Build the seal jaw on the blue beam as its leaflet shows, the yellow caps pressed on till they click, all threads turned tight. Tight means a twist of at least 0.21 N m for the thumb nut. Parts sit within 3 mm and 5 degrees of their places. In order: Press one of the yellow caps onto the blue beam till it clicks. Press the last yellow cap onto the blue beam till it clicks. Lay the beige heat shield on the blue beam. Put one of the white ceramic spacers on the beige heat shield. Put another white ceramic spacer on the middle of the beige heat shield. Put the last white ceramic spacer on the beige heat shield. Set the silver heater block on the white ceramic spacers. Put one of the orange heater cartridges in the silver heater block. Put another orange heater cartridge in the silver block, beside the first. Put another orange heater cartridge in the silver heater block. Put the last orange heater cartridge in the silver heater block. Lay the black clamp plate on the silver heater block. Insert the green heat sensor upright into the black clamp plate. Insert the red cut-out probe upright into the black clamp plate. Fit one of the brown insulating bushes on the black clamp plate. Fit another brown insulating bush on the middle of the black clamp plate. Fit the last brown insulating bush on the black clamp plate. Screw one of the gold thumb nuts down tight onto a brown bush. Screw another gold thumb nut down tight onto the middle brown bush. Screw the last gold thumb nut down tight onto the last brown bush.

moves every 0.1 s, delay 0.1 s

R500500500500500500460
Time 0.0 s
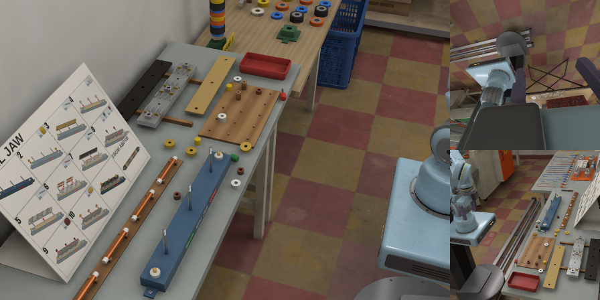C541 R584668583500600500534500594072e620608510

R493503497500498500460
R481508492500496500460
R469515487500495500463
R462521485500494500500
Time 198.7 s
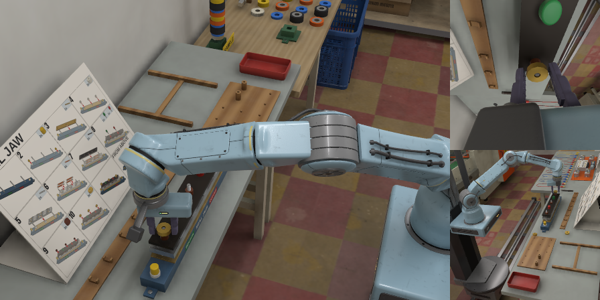C541 R463727444500600500600500507034e542657433

R504500493500445500500
R505500494500445500500
R506500495500445500500
R508500496500445500500
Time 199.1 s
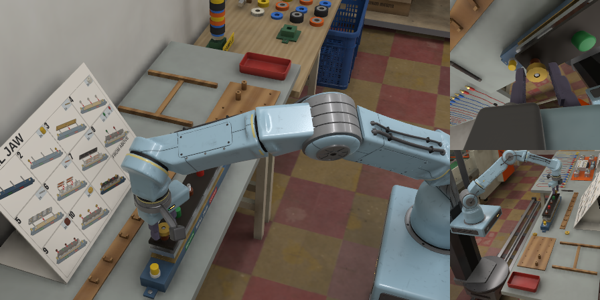C541 R465727441500600500561500579034e543652438

R508499498501445500500
R509500500501445500500e504491511
R508500501500445500500e504491513
R507500503500446500500e503491516
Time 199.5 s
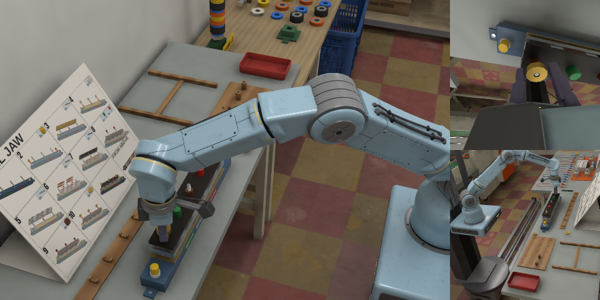C541 R468727440500600500482500598034e545647444

R506499505500446500500e502491518
R506500506500445500500e501493519
R505500507500445500500e501495519
R503500508500444500500e500497520
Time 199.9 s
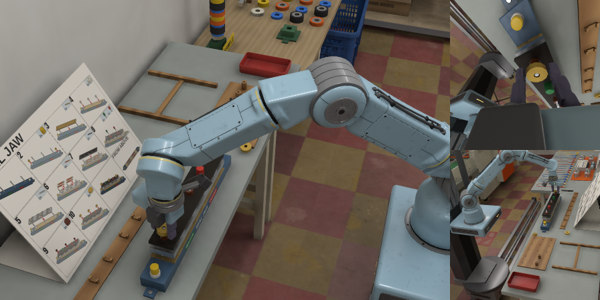C541 R471727442500600500415500553034e546644452

R501500508500444500500e498499520
R499500509500446500500e497501519
R498500508500448500500
R496500507499448500500
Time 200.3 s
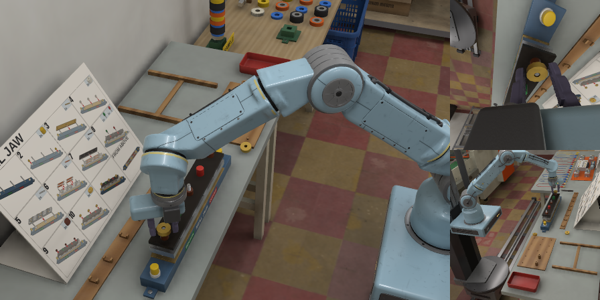C541 R472727445500600500402501481034e545643460

R495500506499447500500
R494501504500452500500
R494500500500458500500
R495500499500473500500
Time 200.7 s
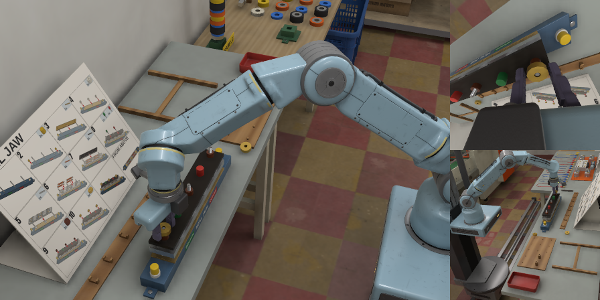C541 R470727448500600500451500413034e543645467

R498500500500489500500
hold
hold
R502500499500516500483
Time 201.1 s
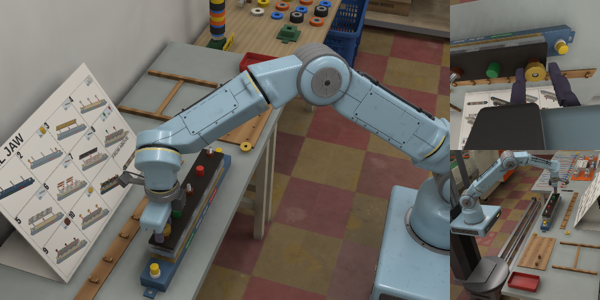C541 R468727448500600500474500403034e542647469

R504500498500532500500
R505500496500543500500
R505500495500549500500
R504500494500552500500
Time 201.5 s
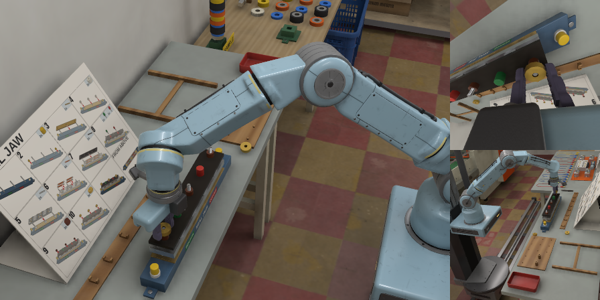C541 R470727447500600500438500422029e543645466

R503500494500553500500
R501500493500554500500e503498479
R500500493500556500500e502500477
R498500493500556500500e501502479
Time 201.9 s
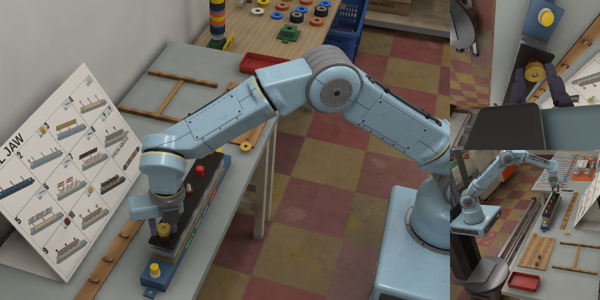C541 R471727445500600500400500491029e545644459

R497500493500555500500e500503481
R495500494500555500500e499505481
R494500495500556500500e498507481
R493500497500555500500e498508482
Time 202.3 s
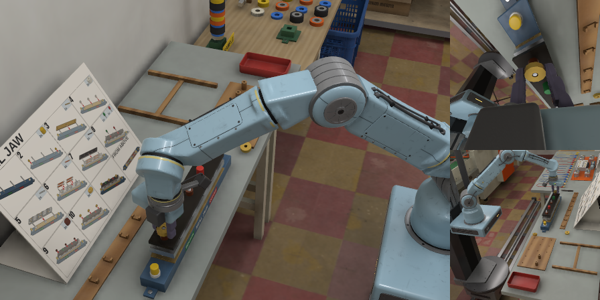C541 R470727442501600500421500561029e545645450

R493500498500556500500
R492500500500556500500
R492500501500556500500
R493500503500556500500
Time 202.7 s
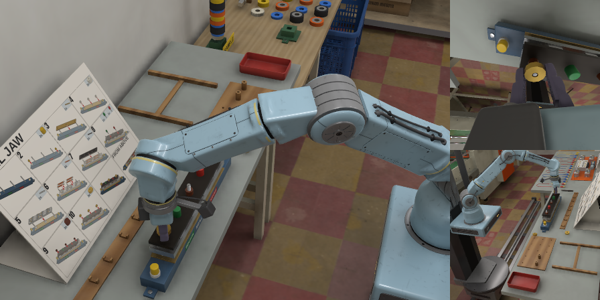C541 R468727441501600500503500600029e544648442

R493500504500557500500
R495500506500555500500
R496500507500555500500
R497500508500556500500e498512486
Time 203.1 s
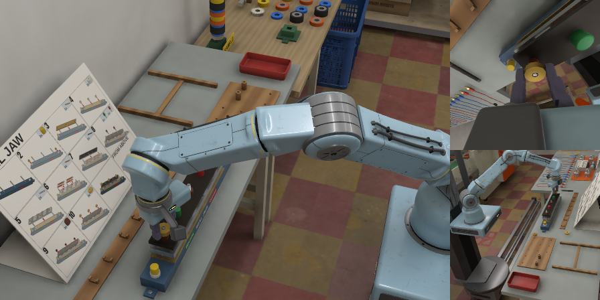C541 R465727442501600500577500564029e543653437

R499500508501557500500
R500500508501555500500
R502500508500557500500
R503500507500556500500
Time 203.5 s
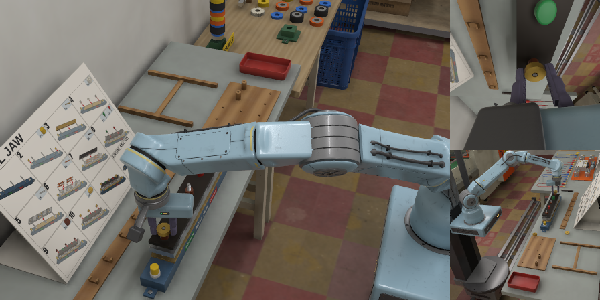C541 R464727445500600500599500484029e542658431

R505500506500555500500
R506500505500555500500
R507500504500555500500
R507500502500556499500e502515481
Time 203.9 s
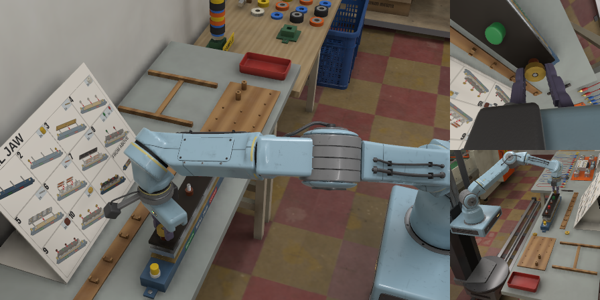C541 R465727447500600500553500415029e543661425

R508500501500556499500
R508500499500556500500
R507500498501556500500
R506500497500550500500
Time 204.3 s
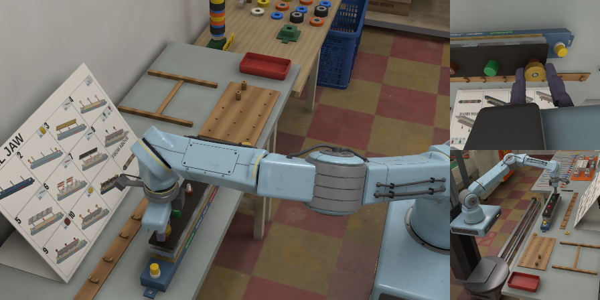C541 R468727448500600500472500404029e544668418

R504500496500541500500e499520487
R502500497500525500500e499517491
hold
R500500499500501500500
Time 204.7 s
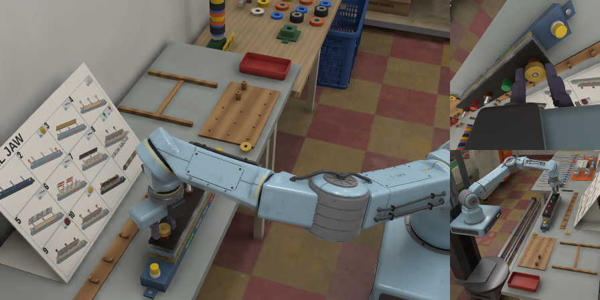C541 R470727447500600500424500435029e544675412

hold
R500500500500498500510
R500500502500487500505
R499500504500472500500
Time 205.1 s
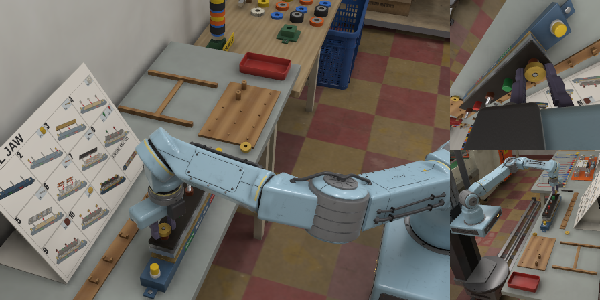C541 R470727447500600500424500435029e544675412

R497500505500458500500
R495500505500448500500
R494500504500443500500
R492500502500443500500
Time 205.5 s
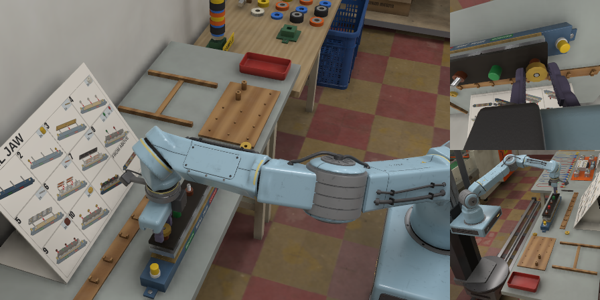C541 R468727449500600500478500402034e544669417

R492500499500443500500e496488517
R492500497500443500500
R493500495500444500500
R494500495500445500500
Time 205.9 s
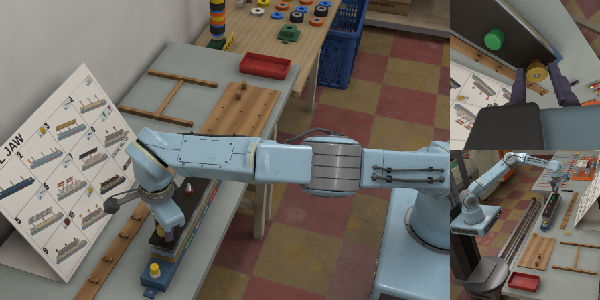C541 R465727448500600500560500420034e543663424

R495499494500444500500
R497499493500445500500
R499500492500445500500
R500500491500445500500
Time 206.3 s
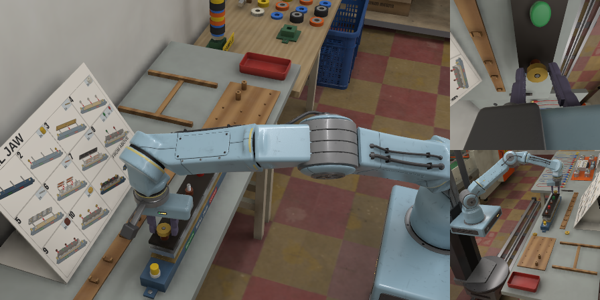C541 R463727445500600500600500492034e542658431

R502500492500444500500e502492508
R504500492500444500500
R505500494500445500500
R506500495500445500500
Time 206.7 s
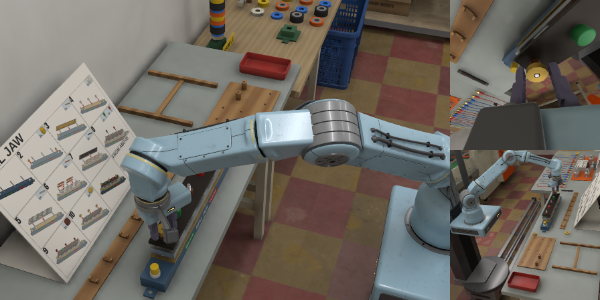C541 R464727442500600500578500562034e543654435

R508500497500445500500
R508499497500444500500
R508499500501444500500
R508500501500445500500
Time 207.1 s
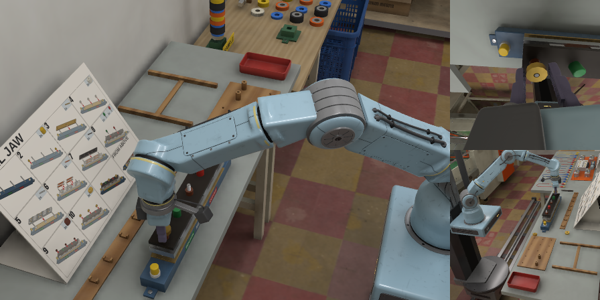C541 R467727440501600500495500600034e544649442

R508500503500444500500
R507500505500444500500e503491515
R506500506500445500500e502493515
R505500506500444500500
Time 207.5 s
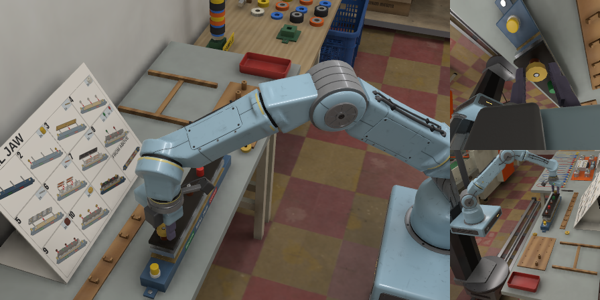C541 R471727442501600500422500562034e545645449

R503500508500445500500
R501500508500445500500
R499500509499445500500
R498500508499447500500
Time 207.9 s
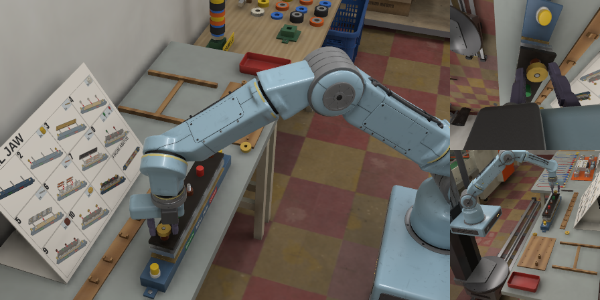C541 R472727445501600500402501483034e545643457

R496500507500447500500
R495500506500446500500
R494500504500452500500
R494500501500459500500
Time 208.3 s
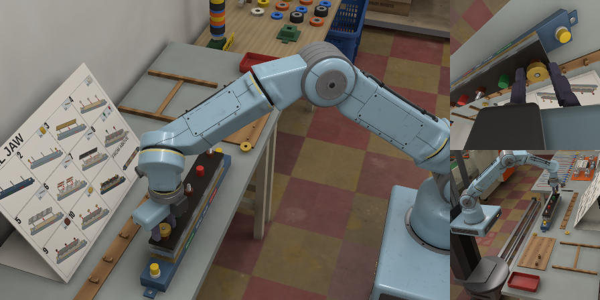C541 R470727448501600500444501417034e543645466

R496501499500473500500
R498501500500488500500
hold
hold
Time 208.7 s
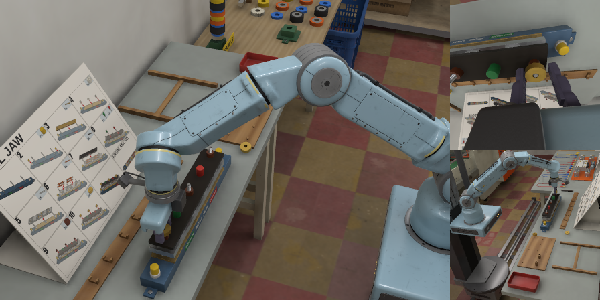C541 R468727448500600500475501403034e542647468

R500499499500503500483
R502499499500516500500
R503500498499530500500e504495490
R505500497500542500500
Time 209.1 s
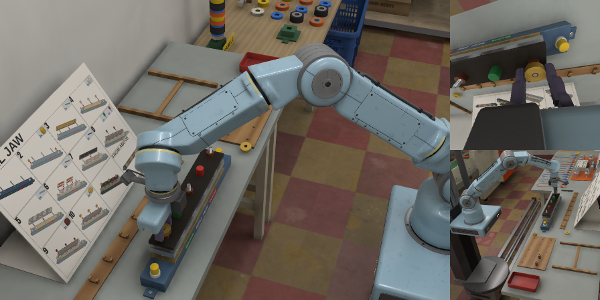C541 R469727448500600500459500409029e542646468

R505500496500550500500
R504500495500553500500
R503500494500553500500
R502500493500553500500
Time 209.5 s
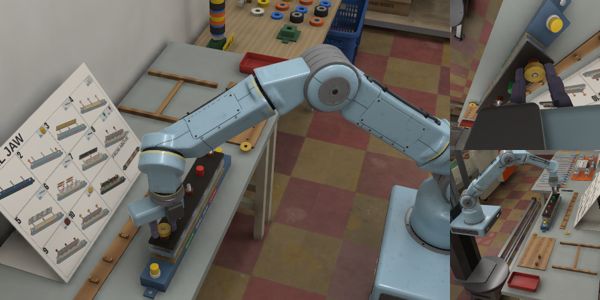C541 R470727446500600500412500453028e544644461

R500500493500555500500
R499500493500556500500
R497500494500556500500
R496500494500556499500
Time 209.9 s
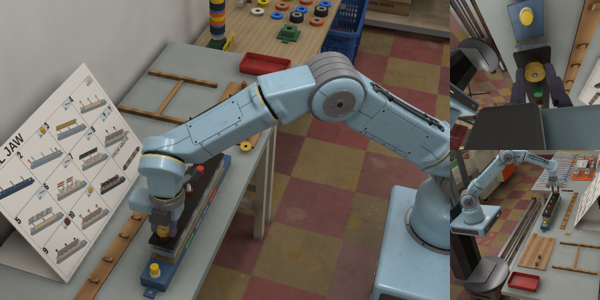C541 R471727443500600500410500543028e545644454

R495500495500555499500e498508478
R493500497500556500500
R493500498501556500500
R492500500501557500500
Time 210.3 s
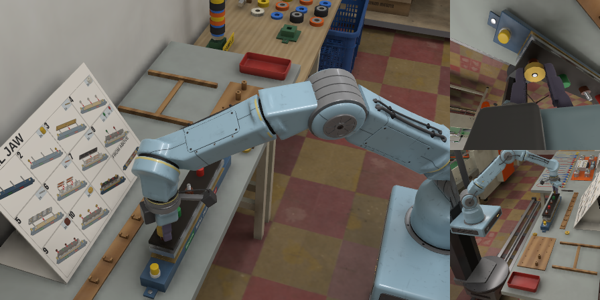C541 R469727441501600500472500596028e545646445

R492500501500556500500
R493500503500556500500
R494500504500555500500
R494500505500555500500
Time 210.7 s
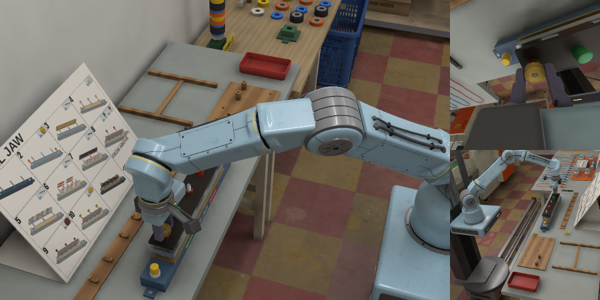C541 R466727441501600500553500585028e544651439

R496500506501556500500e497513485
R497500507501556500500e498512485
R498500508500555500500e498511487
R500500508500556500500
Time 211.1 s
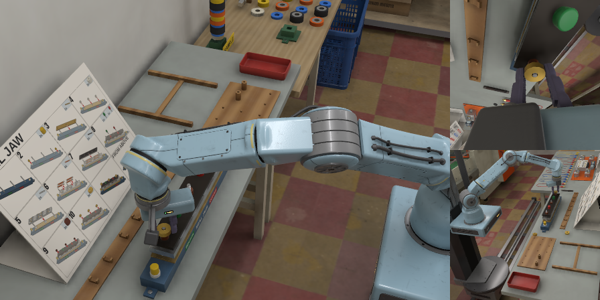C541 R464727444500600500599499515028e543656433

R501500508500555500500
R503500507500556500500
R504500506500556500500
R506500505500556500500
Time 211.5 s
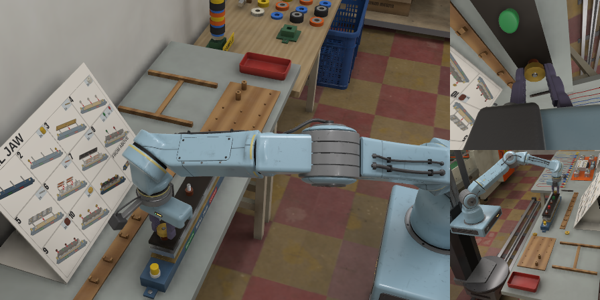C541 R465727446500600500577500436028e542660427

R506500504500556500500
R507500503500555499500e501516483
R507500501500556499500
R507500500501556500500
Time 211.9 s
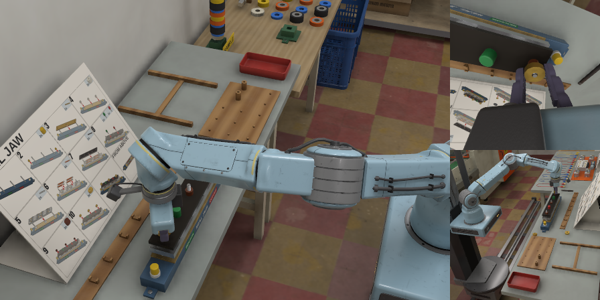C541 R467727448501600500504500400028e543665421

R507500498501556500500
R505500497500548500500
R504500497500539500500e500520487
R502500498500525500500e499517491
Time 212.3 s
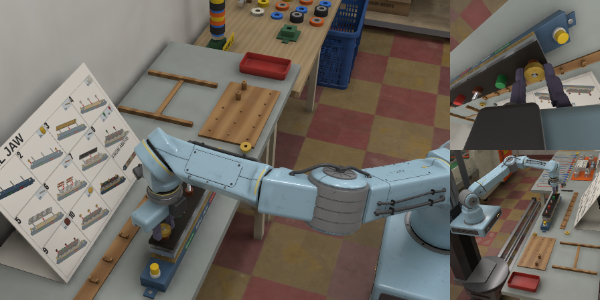C541 R470727447500600500433500426027e544672414

R501500499500510500500
hold
hold
R500500503500484500510
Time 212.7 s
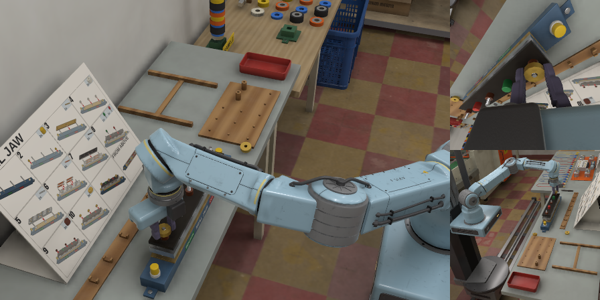C541 R470727446500600500422500437027e544677411

R499500505500468500507
R497500506500455500500
R494500504500447500500
R492500502500445500500
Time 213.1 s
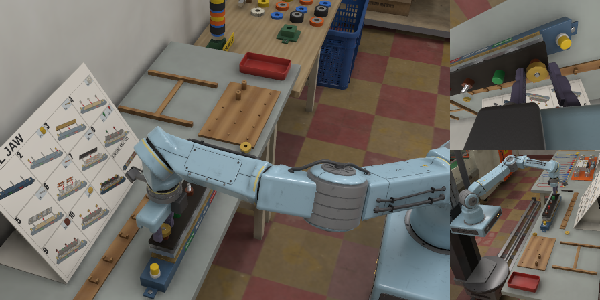C541 R469727448500600500464500407034e544672415

R492500501500444500500
R492500499500445500500
R492499497500445500500e497491515
R493499495500444500500
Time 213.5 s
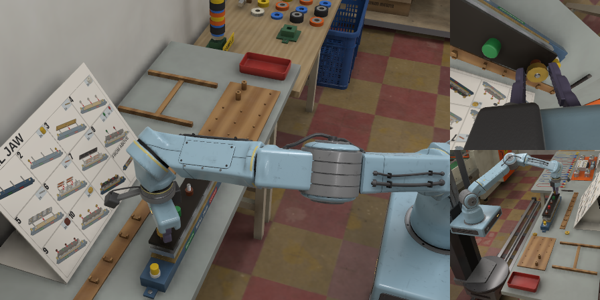C541 R466728448500600500536500407034e543664423

R494500494500444500500
R496500493500445500500
R498500493500445500500
R499500492500445500500
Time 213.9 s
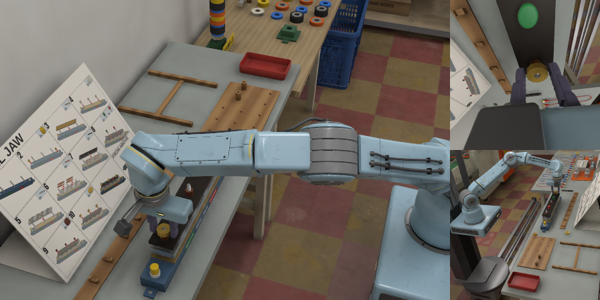C541 R463728445500600500597500476034e542660429

R500500492500445500500
R502500492500444500500e502491509
R504500492500444499500e503491508
R506499493500444500500e503488510
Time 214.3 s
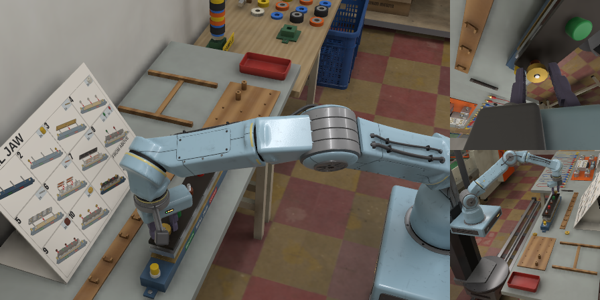C541 R464728442500600500582500557034e542656434

R507500496500445500500e504487511
R508500497500445500500
R508500498500445500500
R508499500500444500500
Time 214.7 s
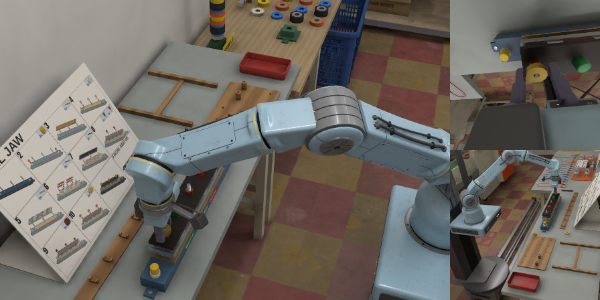C541 R467728440501600500512500599034e544651439

R508499502500444500500
R507500503500444500500
R507500505500445500500
R506500506500444500500
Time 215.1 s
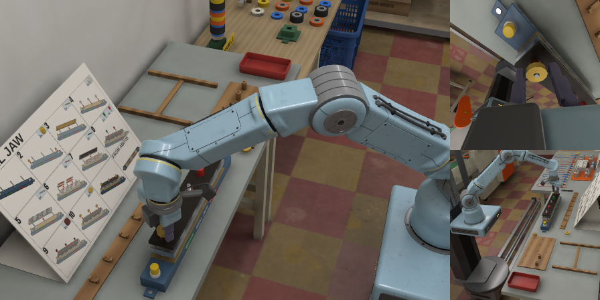C541 R470727441501600500433500574034e545646447

R504500507500445500500e501495517
R502500508500446500500e500497516
R501500508500446500500e499498519
R499500509499446500500e498500520
